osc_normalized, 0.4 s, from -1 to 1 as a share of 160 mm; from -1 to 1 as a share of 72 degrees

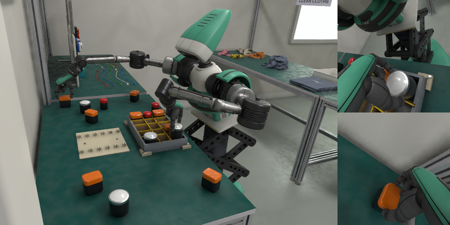R 749 -416 62, -1 -1 -100, 99 -15 -1, 37, tips 15 11 125, 15 82 126, 6 43 74, -10 40 66, -22 39 59. L 360 186 92, -1 1 -100, 77 64 0, 35, tips 15 -13 124, 15 -81 125, 6 -45 63, -10 -43 56, -22 -42 51. Camera 864 1050 590, -43 -81 -40, -89 45 5

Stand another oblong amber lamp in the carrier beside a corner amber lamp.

[0.002, 0.003, 0.039, 0.000, 0.000, 0.000, 0.56, 0.000, 0.032, -0.006, 0.005, -0.041, -0.006, 0.000, -0.001, -0.017, 0.000, -0.001, -0.019, 0.004, 0.006, -0.008, 0.000, 0.000, -0.141, 0.000, 0.000, 0.000, 0.56, -0.004, 0.069, 0.007, -0.005, -0.066, 0.006, 0.000, 0.000, 0.000, 0.000, 0.000, 0.000, 0.000, 0.000, 0.000]
